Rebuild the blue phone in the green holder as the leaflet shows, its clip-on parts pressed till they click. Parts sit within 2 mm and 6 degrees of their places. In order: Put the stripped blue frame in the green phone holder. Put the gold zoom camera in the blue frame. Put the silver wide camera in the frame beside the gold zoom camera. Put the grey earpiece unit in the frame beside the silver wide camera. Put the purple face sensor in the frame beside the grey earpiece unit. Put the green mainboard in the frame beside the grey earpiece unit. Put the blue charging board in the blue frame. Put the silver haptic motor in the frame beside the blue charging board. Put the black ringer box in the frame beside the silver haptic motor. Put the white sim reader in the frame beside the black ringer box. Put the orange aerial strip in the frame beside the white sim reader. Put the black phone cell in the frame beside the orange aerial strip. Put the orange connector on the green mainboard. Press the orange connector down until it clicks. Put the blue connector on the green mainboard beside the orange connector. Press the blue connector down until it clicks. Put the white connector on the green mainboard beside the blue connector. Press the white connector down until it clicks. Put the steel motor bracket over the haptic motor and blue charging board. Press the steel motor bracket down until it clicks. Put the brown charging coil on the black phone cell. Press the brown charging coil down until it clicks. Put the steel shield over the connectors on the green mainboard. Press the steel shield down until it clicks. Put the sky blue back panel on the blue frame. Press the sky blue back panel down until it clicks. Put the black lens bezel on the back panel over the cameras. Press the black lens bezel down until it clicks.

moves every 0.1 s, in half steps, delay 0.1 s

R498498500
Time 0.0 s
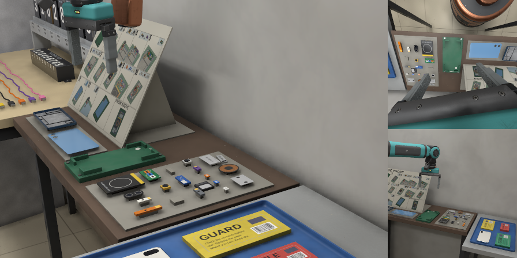C520 R444570546500600500430500572110

R491498510
R485502523500500500483
R467508550500502498500
R451516581500506498500
R436526608500520498500
R424534626500540500500
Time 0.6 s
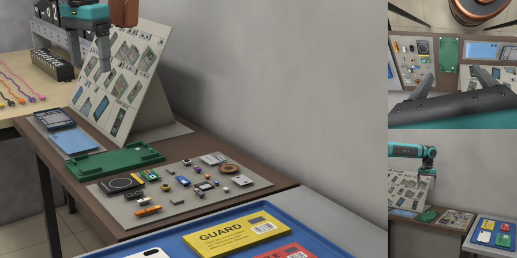C520 R440571553500600500431500573093

R420540634502564500500
R418544635502586500500
R420548634502600500500
R422550630502610500500
R427552624502614500500
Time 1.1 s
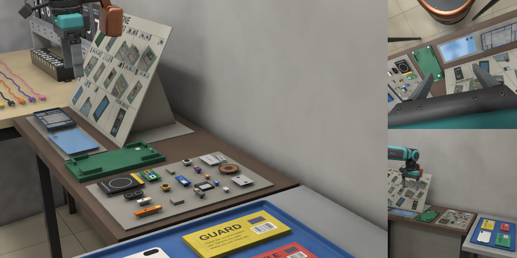C520 R426579579500600499468501595093

R429552618502616500500
R431554614502616500500
R433558612502616500500
R433566610502614500500
R435576610502612500500
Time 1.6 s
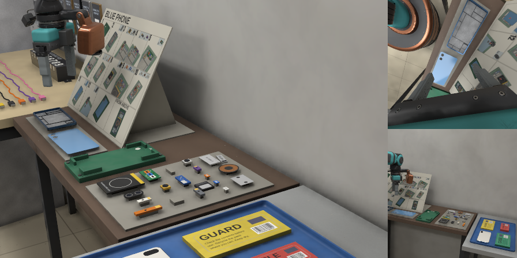C520 R412590602500600499545500589093

R440582601502594500500
R449586585502566500500
R464576560502538500500
R478564537
R489544517
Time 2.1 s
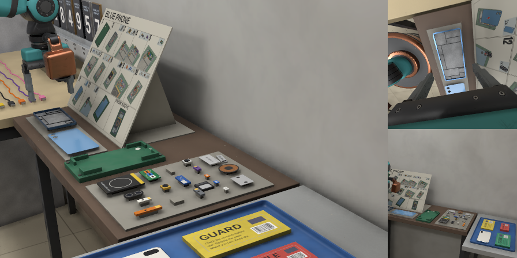C520 R401606621501600500587499549093

hold
hold
hold
hold
hold
hold
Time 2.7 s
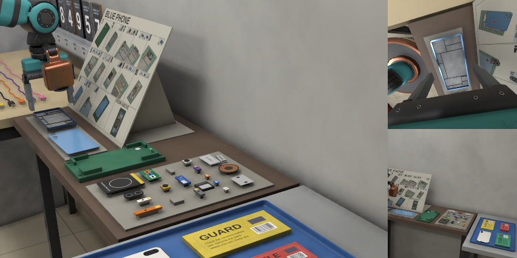C520 R399612624501600500588499547093

hold
R498496498
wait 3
R498500500
R500510498
R504524498
R504534496
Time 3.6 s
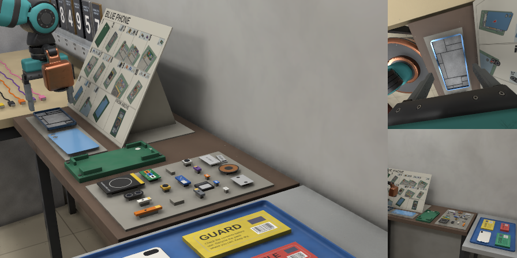C520 R399612624501600500588499547093

R504536496500502500500
R502532498
R500526498
R500518500
hold
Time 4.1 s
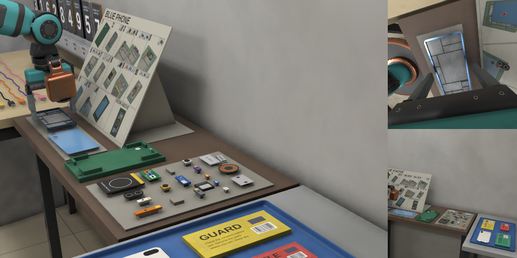C520 R400619623500600500589500546093

hold
hold
R498498498500500500480
hold
hold
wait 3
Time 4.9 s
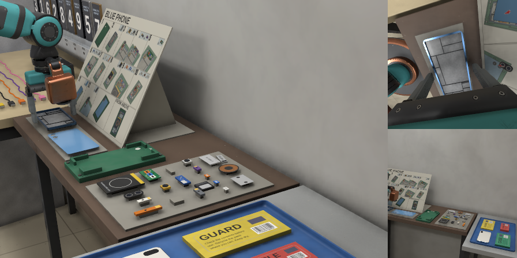C520 R400620623500600500589500546087

hold
hold
R498498500500500500495
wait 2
R500490500
R500482496
R511474481500498500500
R522472459500492500500
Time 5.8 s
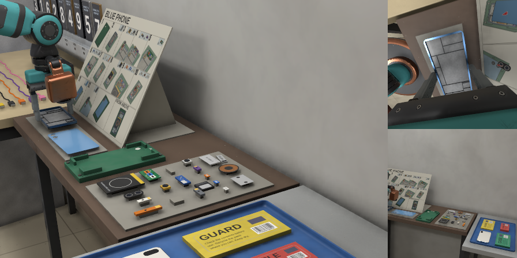C520 R401619623500600500589500546076

R547472425500472500500
R566476394500450500500
R582478371500426500500
R589482357498410498500
R589486355498400498500
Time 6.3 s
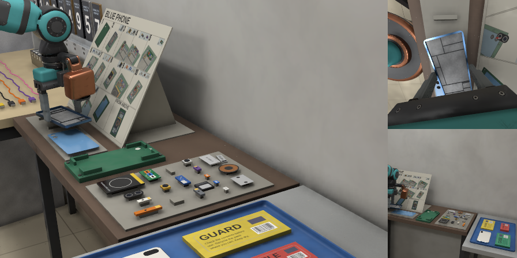C520 R411614606499600501572500569076

R589490355498396498500
R589492355498392498500
R591494353498392498500
R593496351498392498500
R593500351498396498500
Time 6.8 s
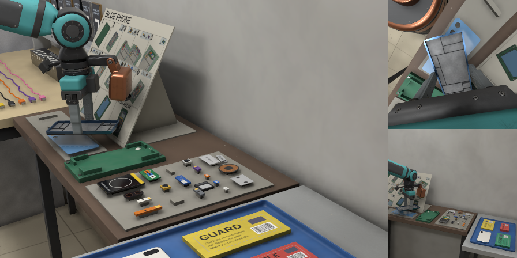C520 R430613578500600501508499600076

R588504359498408498500
R578506372498426500500
R562510397498450500500
R545514424
R527516455
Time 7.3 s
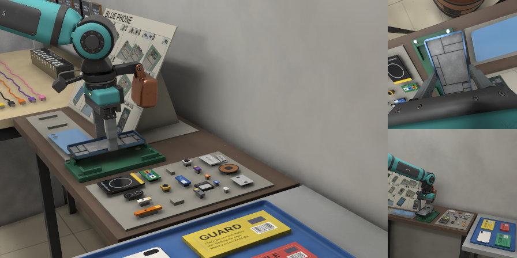C520 R446614552500600500455500589076

R511516479
hold
hold
hold
R498498500
hold
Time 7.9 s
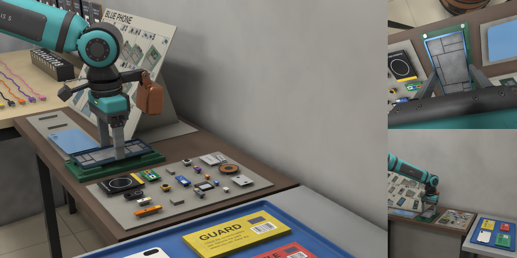C520 R448617548500600500453500588076

hold
hold
hold
R496496502
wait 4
R502498502
R504502504
R504506504
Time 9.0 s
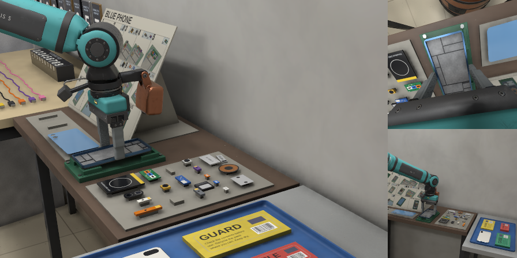C520 R448617548500600500453500588076

R502510504
R500512502
R498512500
R498508500
R498504500500500498510
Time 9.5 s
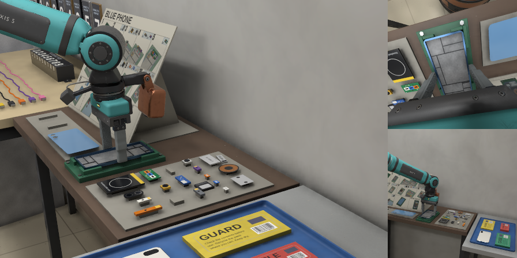C520 R449619549500600500453500588076

R498500500500500500507
hold
hold
R498498500
R498502500
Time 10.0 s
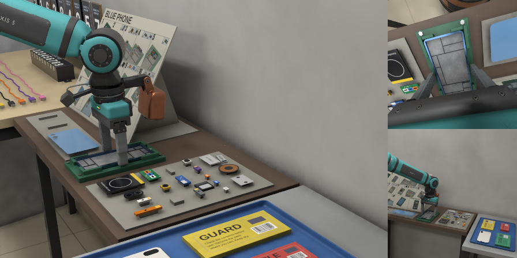C520 R449620549500600500453500588083

R498506500
hold
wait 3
R496500500
R496502500
hold
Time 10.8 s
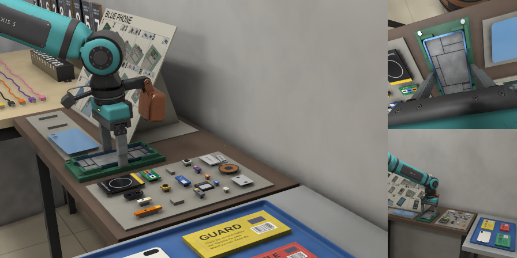C520 R449621549500600500453500588083

hold
R496496500
R496488500
R496480500
R500470498
R507466490500502500500
R516464475500510500460
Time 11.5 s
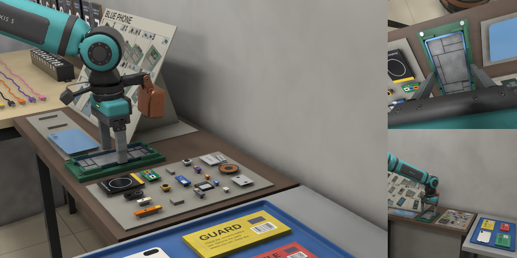C520 R449618549500600500453500588083

R533466452500538498460
R548470429500570498460
R559478413500596500468
R564484408500612500500
R563492410500618500500
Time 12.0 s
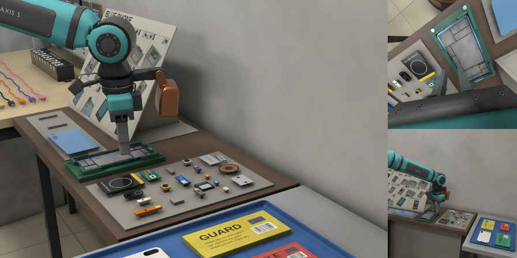C520 R457613537500600500489500599026

R561496411500622500500
R561500411498622500500
R563506410498618500500
R561512411498608500500
R557518417498592500500
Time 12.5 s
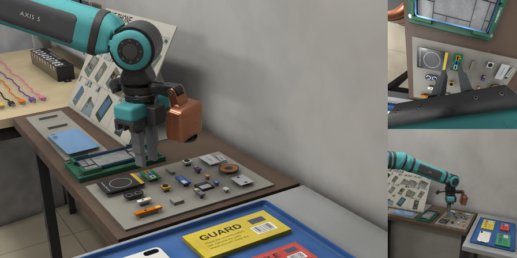C520 R470613520500600500566500575026

R544522434498564500500
R531524454
R516520475500514498500
hold
hold
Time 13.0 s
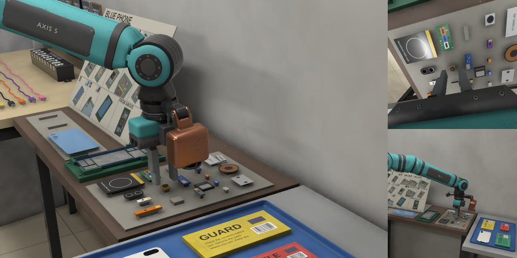C520 R478618509500600500588500547026

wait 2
R498502500
R500506500
R500510500
R498512500
hold
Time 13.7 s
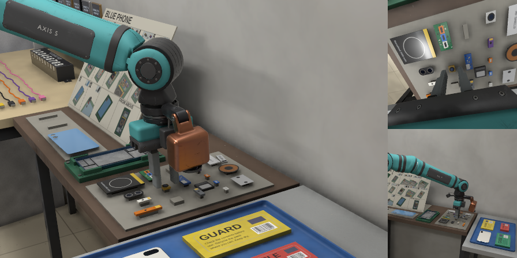C520 R478619508500600500588500547026

R496504500
hold
R498498500500500500487
hold
hold
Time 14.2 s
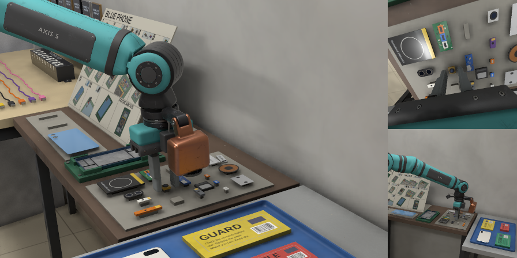C520 R478621508500600500588500547018

hold
hold
R498498500500500500497
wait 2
R498490500
R496482504
R489472519
R479468543
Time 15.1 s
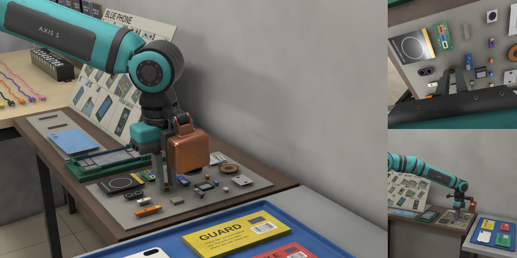C520 R478619508500600500588500547014

R465468576
R454472605
R445478623
R442484633
R442490635
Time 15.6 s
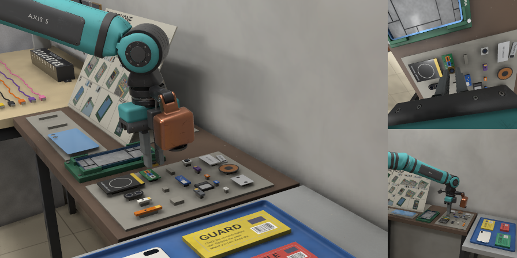C520 R471614526500600500588500547014

R442494635
R442500631
R445506623
R454514601
R467518576
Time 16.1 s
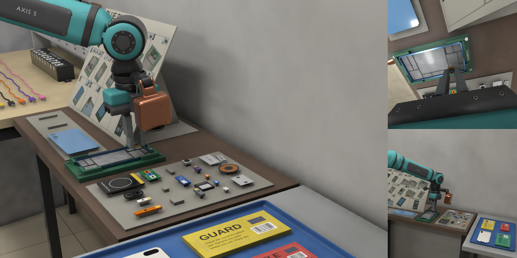C520 R460615552500600500588500547014

R479520545
R489516521
hold
hold
hold
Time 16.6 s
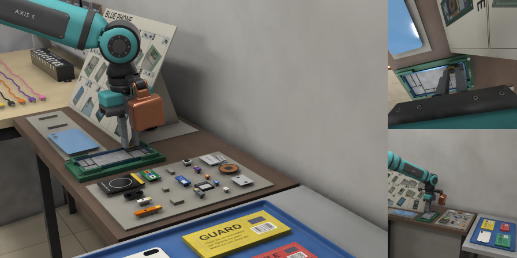C520 R457618559500600500588500547014

hold
R498500500
R498504500500498500500
R498508500
R498508500
R498506500
R498502500500500500504
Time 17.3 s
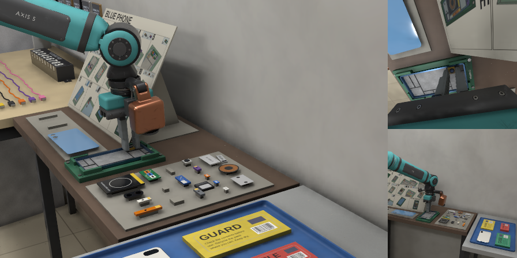C520 R457620559500600500588500548014

hold
hold
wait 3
R498490502
R500482500
R508470494
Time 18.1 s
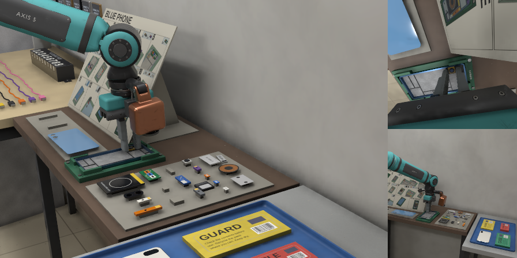C520 R457620559500600500588500548018

R521464483500500500507
R552464465
R579468445
R604478430
R613490425
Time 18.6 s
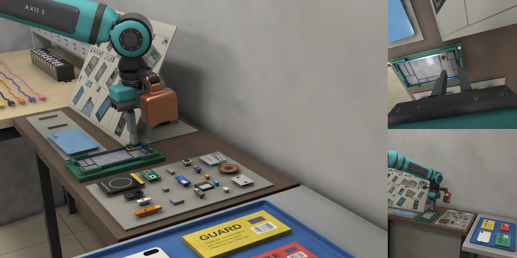C520 R466614554500600500588500548025

R611504426
R602516432498502498500
R577524448
R550528465
R525520481
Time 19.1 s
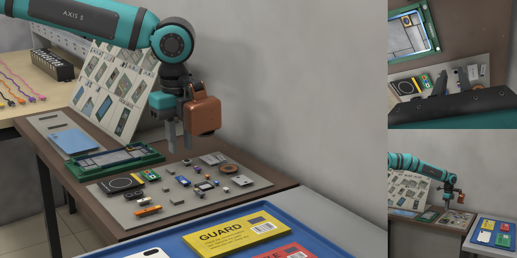C520 R486616540500600500588500547025

hold
hold
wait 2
R496502500
R494508500500502500500
R494510500
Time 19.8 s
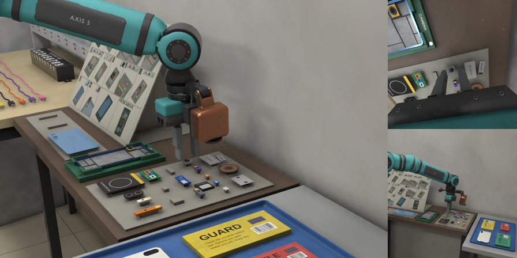C520 R489618539500600500588500547025

R496510500
R498506500
R498504500
hold
R498498500500500500489
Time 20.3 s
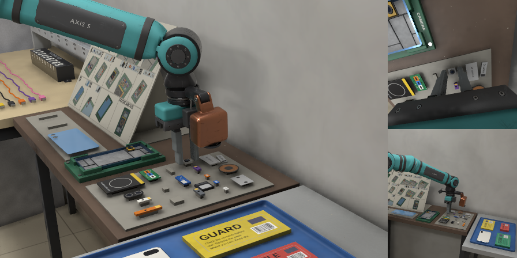C520 R488621539500600500589500546025

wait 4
R498498502500500500497
hold
hold
R498490500
R496482502
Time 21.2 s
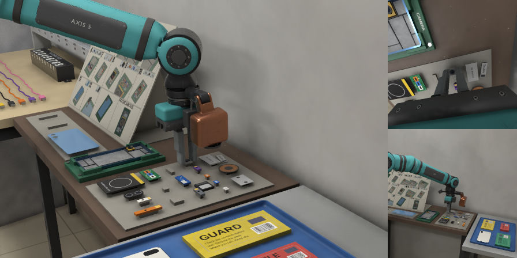C520 R488621539500600500589500546017

R485472509
R471466522
R445466543
R424470562500498500500
R407476577
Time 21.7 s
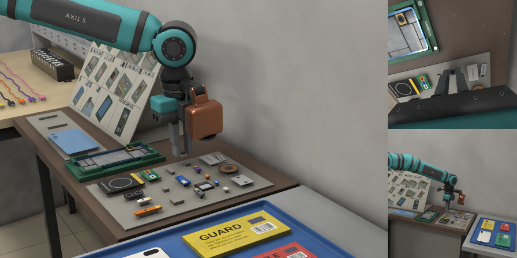C520 R485616542500600500589500546016

R401484580
R403494580
R410502573502498500500
R428512560
R447518543
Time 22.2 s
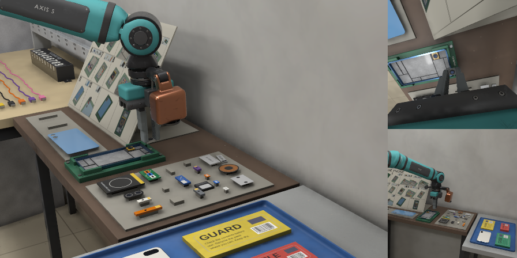C520 R467614557500600499588500547016

R471520524500500500500
R485516511
hold
hold
hold
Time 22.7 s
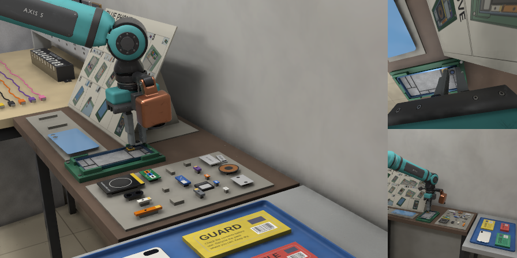C520 R460618562500600500588500547016

R498498500
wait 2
R498498500
R498500500
hold
R498500500500500500504
hold
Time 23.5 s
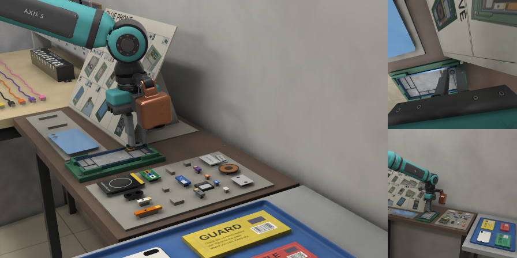C520 R460618562500600500588500547017

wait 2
R498492500
R498486498
R503478488
R512472473500500500505
R527470444
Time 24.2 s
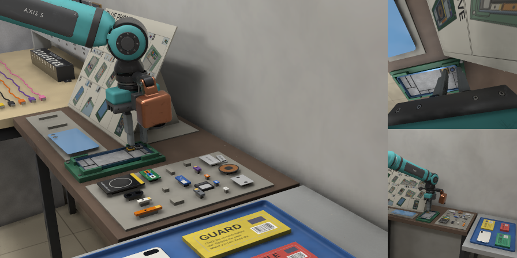C520 R461617562500600500588500547020

R545474417
R556478395
R563486384
R565490380
R565494378
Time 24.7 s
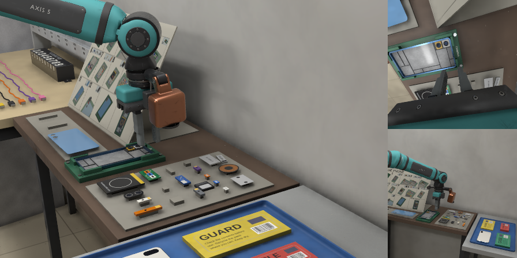C520 R469613546499600500588500547025

R565498378
R565502378
R565506378
R563510380
R561514387
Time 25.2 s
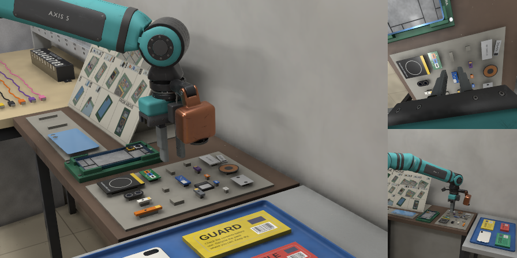C520 R483613522499600500588500547025

R554518397
R541522422
R527524446
R514516473
hold
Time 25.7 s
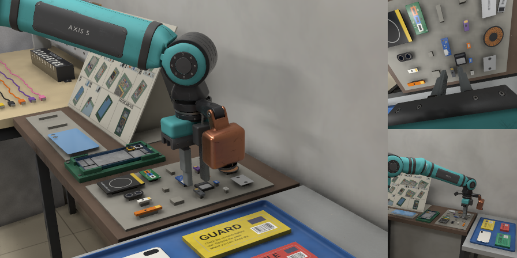C520 R494617503499600500588500547025

hold
hold
R496502498
R496506498
R496510498
R496508500
